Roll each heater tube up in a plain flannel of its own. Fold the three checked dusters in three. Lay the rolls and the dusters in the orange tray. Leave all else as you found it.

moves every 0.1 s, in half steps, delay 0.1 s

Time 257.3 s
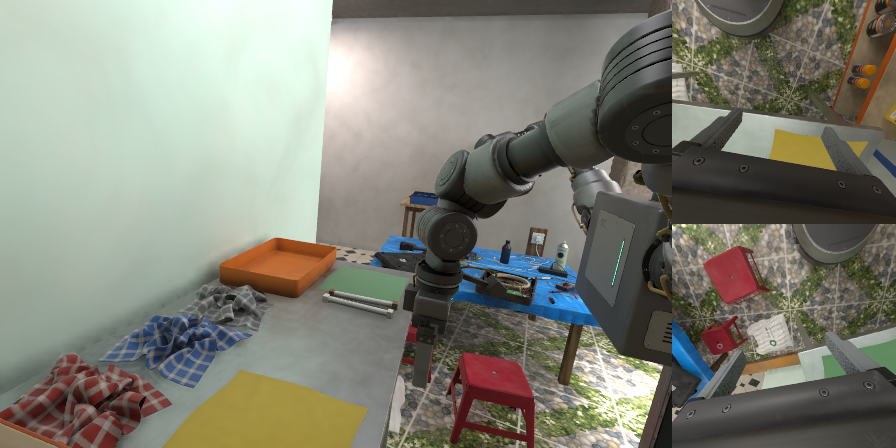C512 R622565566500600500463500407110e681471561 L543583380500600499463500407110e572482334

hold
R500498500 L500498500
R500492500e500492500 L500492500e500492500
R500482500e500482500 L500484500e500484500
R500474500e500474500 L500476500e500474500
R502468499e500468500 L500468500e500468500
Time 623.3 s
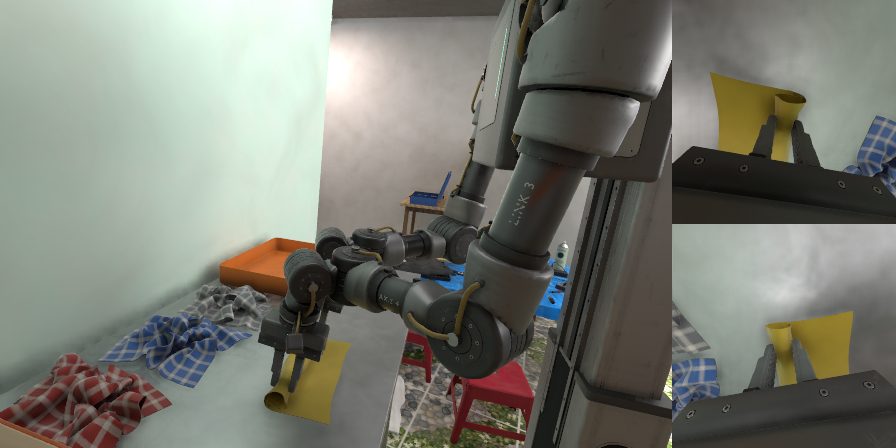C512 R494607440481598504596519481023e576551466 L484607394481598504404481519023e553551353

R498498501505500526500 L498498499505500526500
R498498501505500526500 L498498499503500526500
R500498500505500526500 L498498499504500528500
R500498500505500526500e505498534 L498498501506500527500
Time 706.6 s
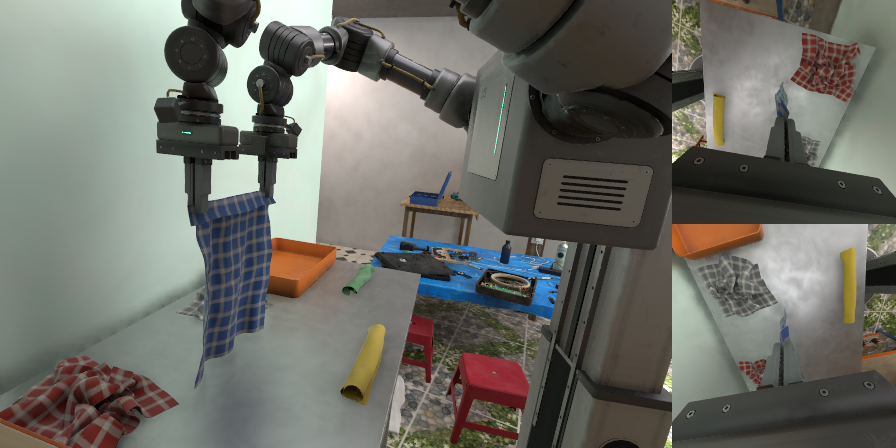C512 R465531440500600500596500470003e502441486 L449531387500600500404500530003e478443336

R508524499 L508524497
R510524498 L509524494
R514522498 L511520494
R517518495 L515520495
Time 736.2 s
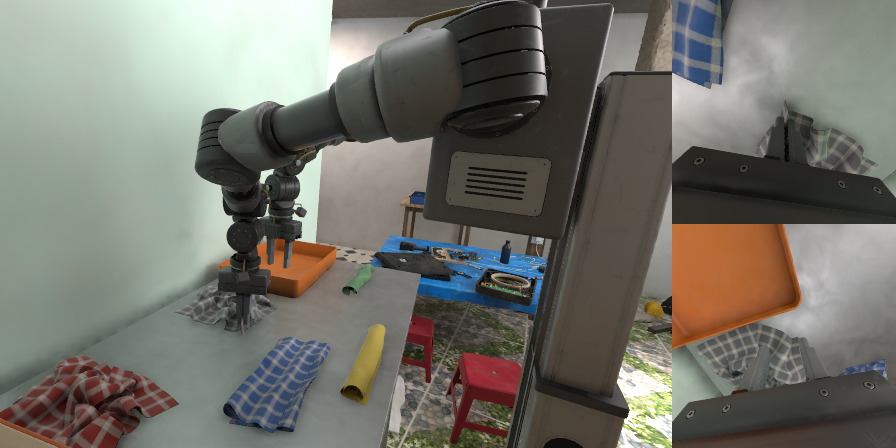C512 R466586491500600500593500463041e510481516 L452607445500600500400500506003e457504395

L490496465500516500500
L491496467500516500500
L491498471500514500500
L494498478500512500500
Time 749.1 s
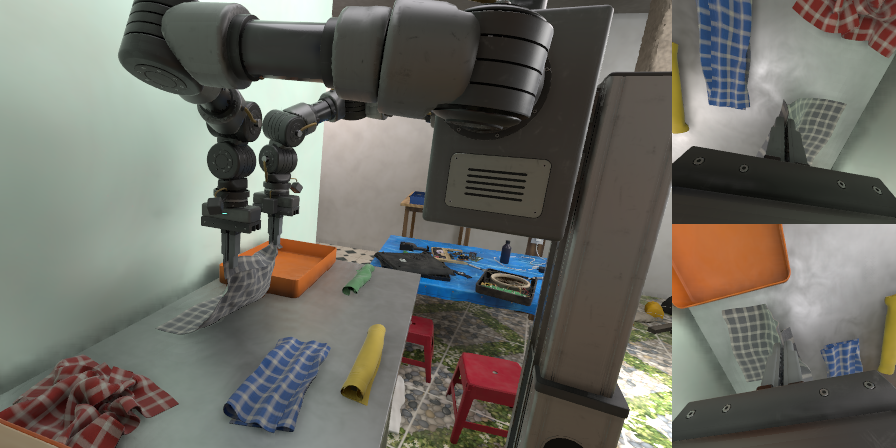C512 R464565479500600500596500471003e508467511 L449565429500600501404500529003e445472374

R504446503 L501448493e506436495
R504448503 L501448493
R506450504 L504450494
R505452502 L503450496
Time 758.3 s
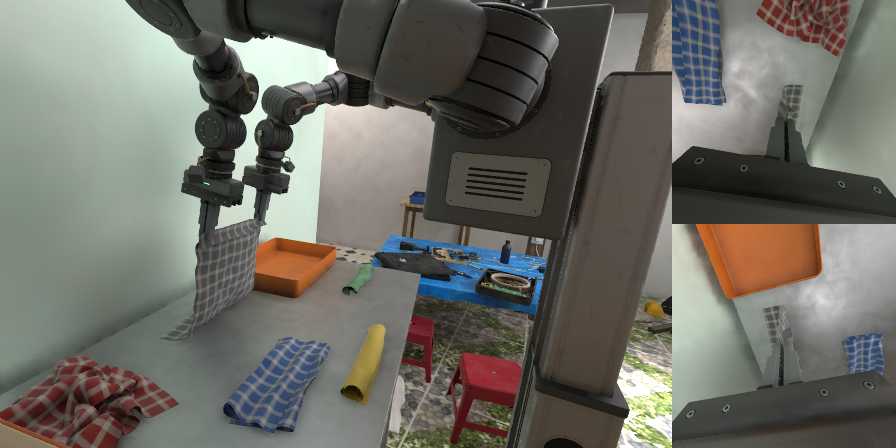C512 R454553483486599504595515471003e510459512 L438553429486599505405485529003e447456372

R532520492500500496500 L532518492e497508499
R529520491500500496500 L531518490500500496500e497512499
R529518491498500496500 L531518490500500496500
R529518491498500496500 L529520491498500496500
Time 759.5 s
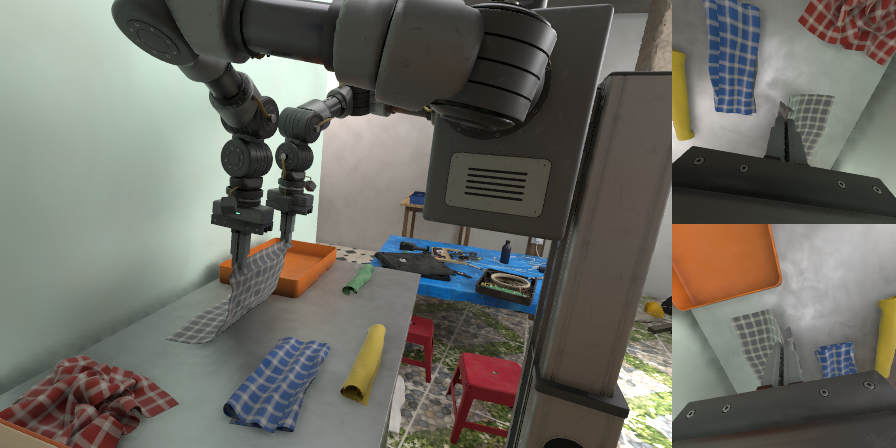C512 R472565477495600501595505470003e511465516 L456565423495600502404495529003e446464373

R526516490497500495500 L526516490499500494500
R523514492497500495500 L523514492497500495500e501506506
R515510495 L517510494
R513506499 L511506499499500498500
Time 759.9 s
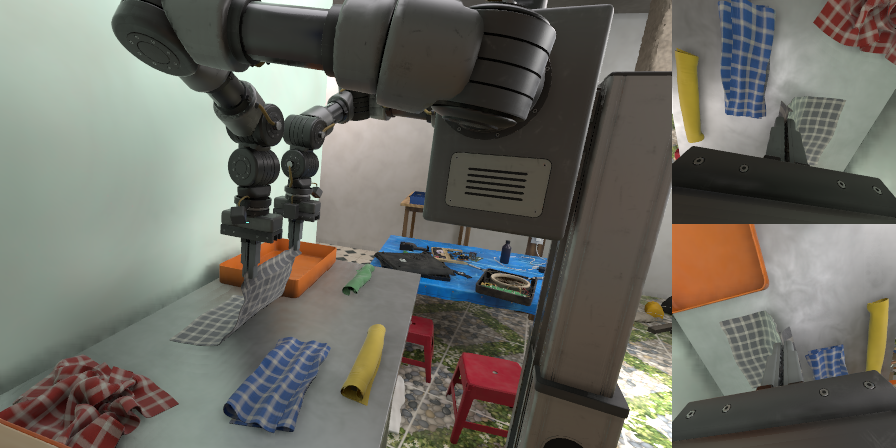C512 R478568475499600500596501470003e511468516 L462569422499600501404499529003e446467373

hold
L502500499
hold
hold
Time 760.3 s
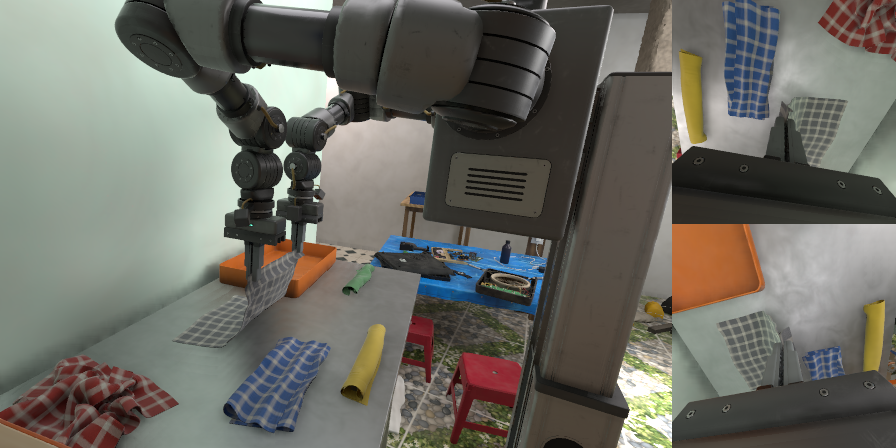C512 R480569475500600500596500470003e511468517 L463569421500600500404499529003e446467373

hold
hold
hold
hold
R496498500 L496498500
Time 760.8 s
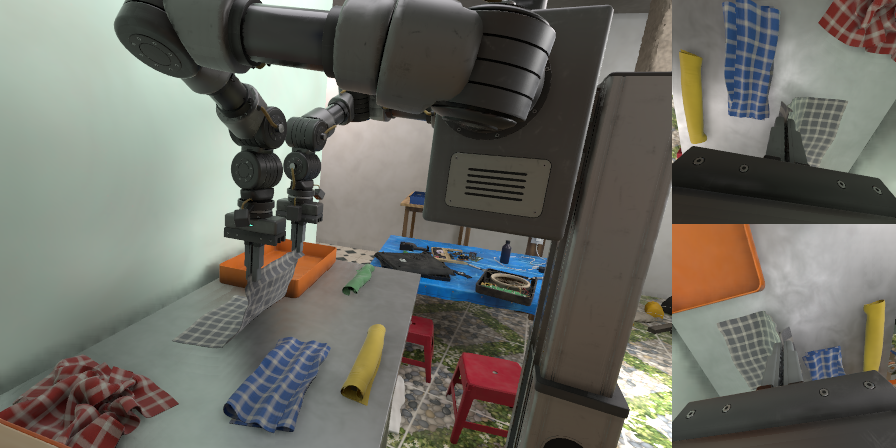C512 R480569475500600500596500470003e511468517 L463569421500600500404499529003e446467373

R490496502 L490496502
R483492506501500502500 L483492506501500502500
R475490507502500504500 L475490507502500504500
R469488510503500505500 L469488510503500505500
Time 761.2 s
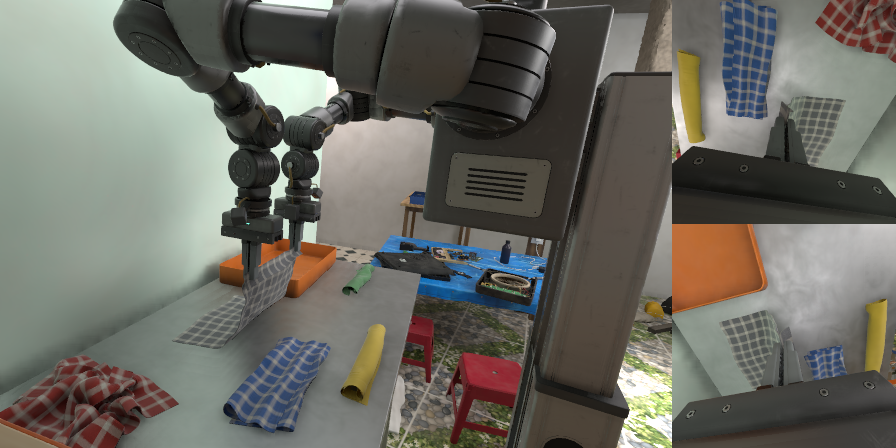C512 R477568476499600500596501471003e511467516 L461568422499600501404499529003e446466373

R465488510503500505500 L465488510501500506500
R463488511503500505500 L461488512501500506500
R461490512501500506500 L461490512501500506500
R462492513501500506500 L463492511503500505500
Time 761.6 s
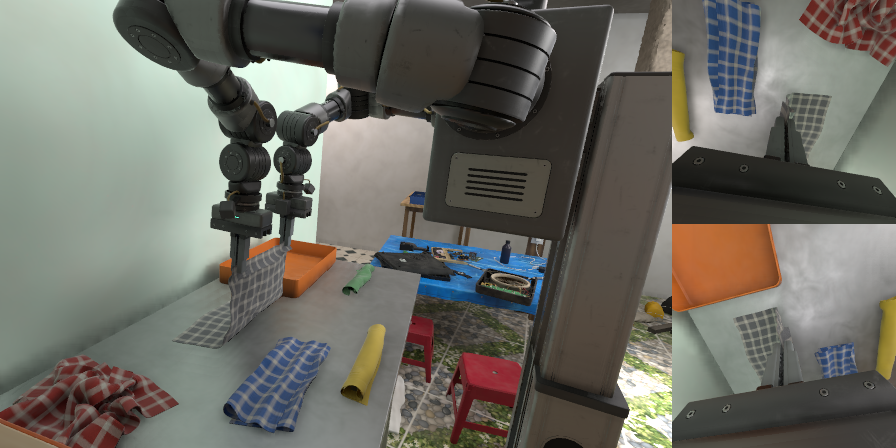C512 R469566478495600502595506471003e510466514 L453566424494600502404494529003e446464373

R466494512503500505500e495492489 L465494510503500505500
R467498509503500505500e494492487 L467498509503500505500
R468502508503500505500 L469502510501500506500
R469506510503500505500 L469506510
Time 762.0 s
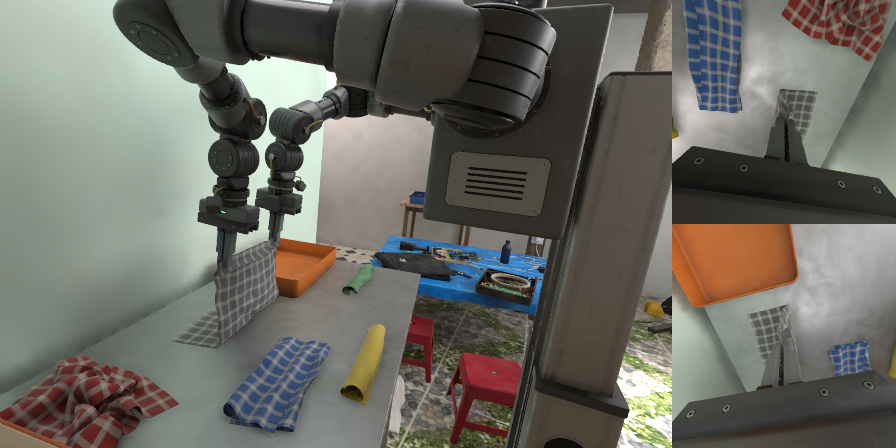C512 R462565480491600503595509471003e509465513 L446565426491600503405491529003e446464373

R469506510501500506500 L469506510502500504500
R471508509 L471508509503500505500e502502508
R473510508502500504500 L473508508503500505500
R477510507502500504500 L475510507
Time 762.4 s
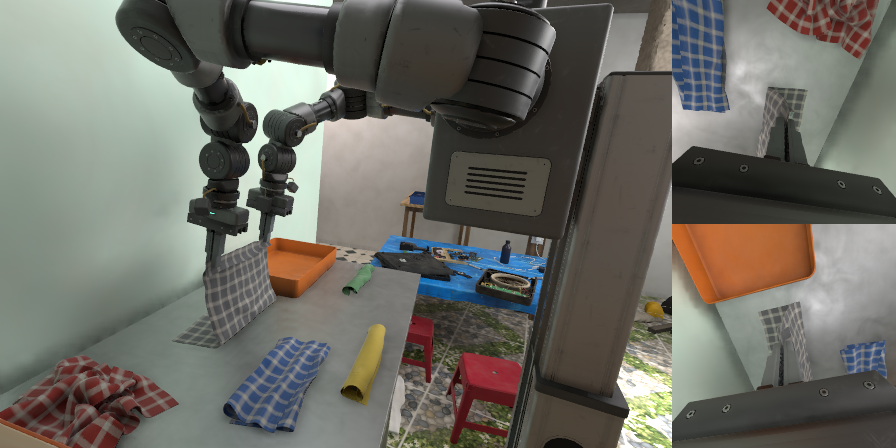C512 R455567482488599504595513471003e508468510 L439567429487599504405487529003e446465375

R477512507502500504500 L477512507502500504500
R479514508502500504500 L478514506
R481516507 L481516507500500504500
R481518507500500504500 L481518507
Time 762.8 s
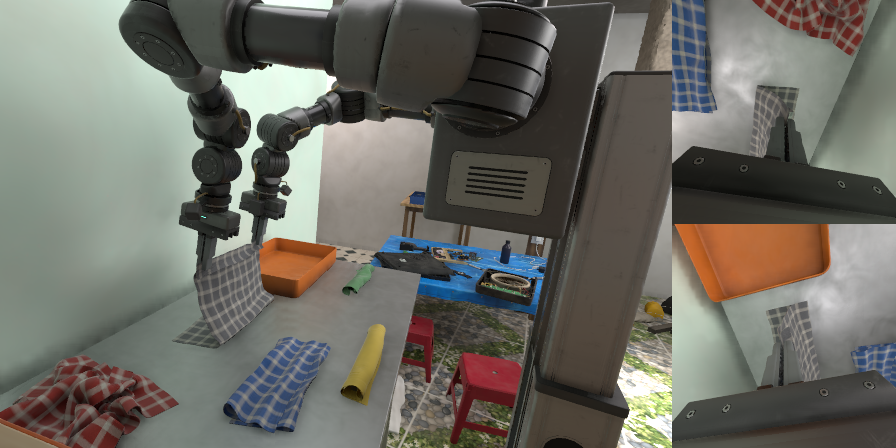C512 R450569484486599505594515471003e506471508 L434570430485599505405485528003e446468376

R481518507 L483518506
R483518506501500502500 L483518506501500502500
R482518504501500502500 L483518506
R482518504502500504500 L482518504502500504500
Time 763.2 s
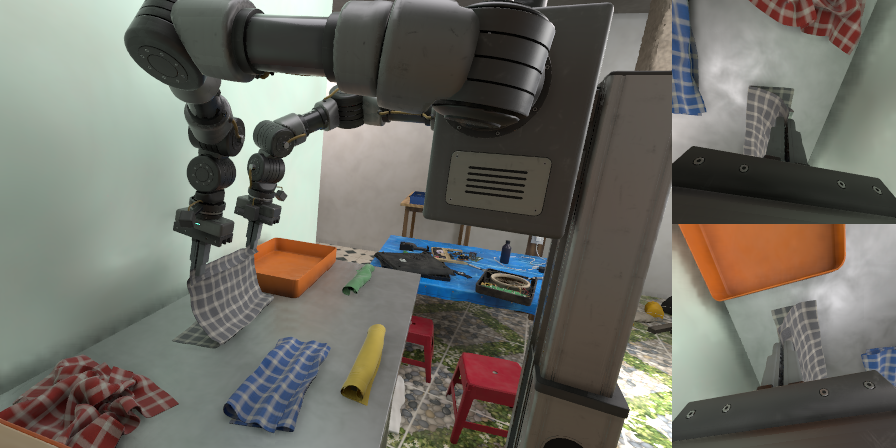C512 R447573485484599505594517471003e505475506 L430574432484599505406483529003e447471378

R481518507 L480518505
R481522507 L481520507502500504500
R479522508502500504500 L481522507e498530501
R480522505 L480522505e498534501
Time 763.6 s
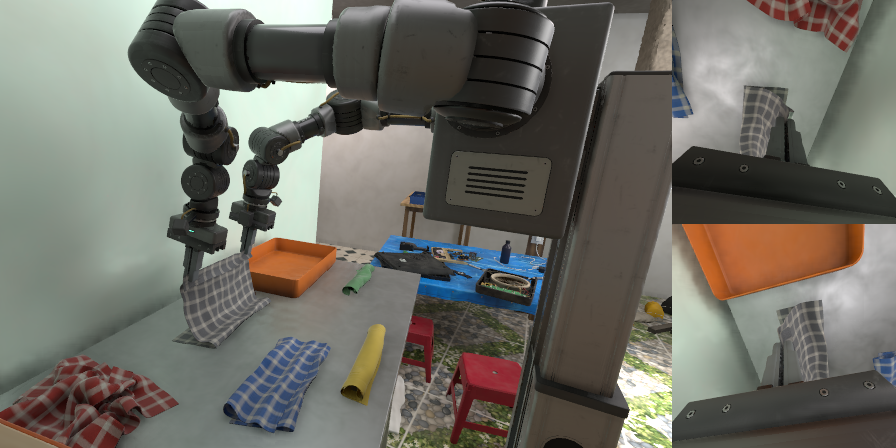C512 R442578487483598506594518471003e504479503 L426578433482598506406481528003e447476379

R482520504502500504500 L480522505501500502500
R485518505 L483518506502500504500
R486514504 L486514504
R490512502 L490510502
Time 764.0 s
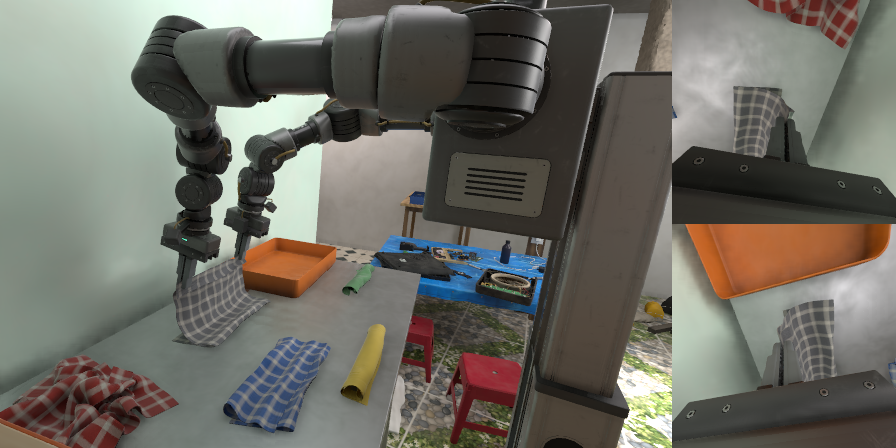C512 R439582488481598506594520471003e503484499 L422582434481598506406480528003e447481380

R493506503501500502500 L494508501
R496504502 L498504501
hold
hold
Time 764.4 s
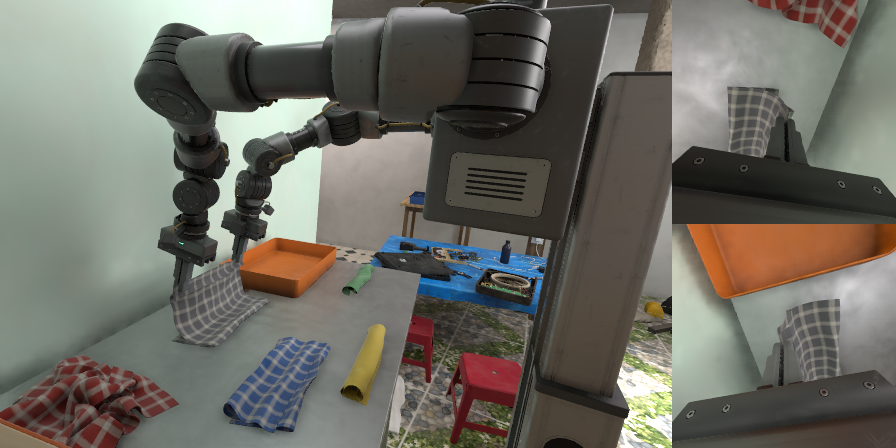C512 R437583488480598507593521471003e503485499 L421584434480598507406479528003e447482380

hold
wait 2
R496502502 L496502502499500503500
R493504503499500503500 L492504502
R486508504500500504500 L485508505502500504500
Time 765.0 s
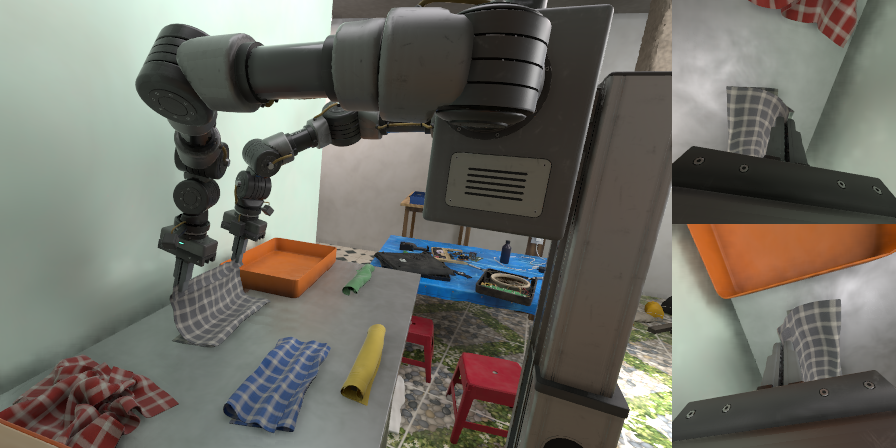C512 R437584488480598507593521471003e503485498 L420584434480598506407479528003e447482381

R480510505503500505500 L479512508503500505500
R476514505503500505500 L477514507501500506500
R475514507503500505500 L477514507501500506500
R477516508503500505500 L477514507503500505500e503524501
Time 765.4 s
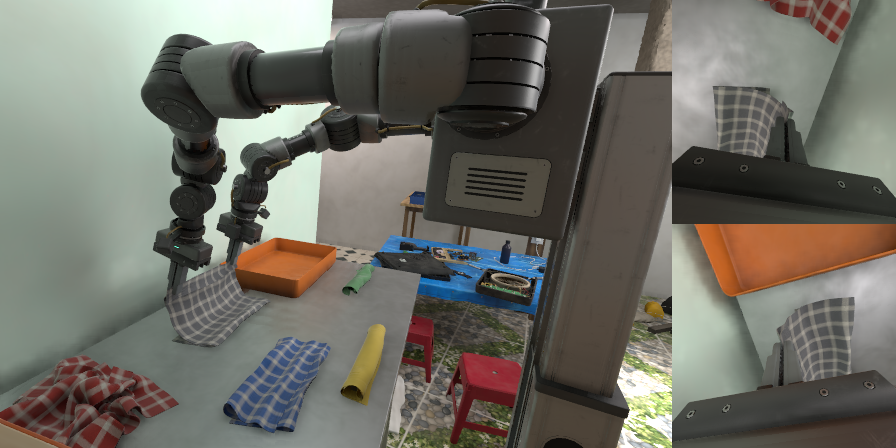C512 R432587490476597508593525471003e502490495 L415587436476597507407475528003e448485383

R481514507502500508500 L481514507503500505500e502528499
R484514503 L485514505503500505500
R485514505502500504500e503530483 L486516504
R486516504502500504500e500534480 L486516504502500504500
